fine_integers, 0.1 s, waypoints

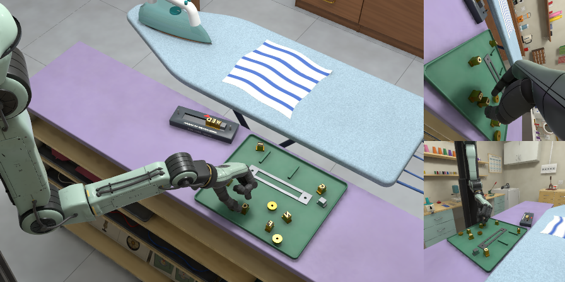R 567 -98 51, 25 -45 -85, 90 44 3, 15, tips 19 32 149, 20 80 150, 8 53 90, -13 48 80. Camera 43 -875 1408, 31 57 -76, 87 -49 -1
56702,-9763,5095,14073,22332,-3536,1479,1919,3216,14857,2021,7952,15038,789,5259,8958,-1343,4831,7961

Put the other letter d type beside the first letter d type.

56990,-10257,3206,14068,22317,-3531,1465,1929,3163,14930,2001,7922,15034,803,5262,8926,-1372,4901,7895
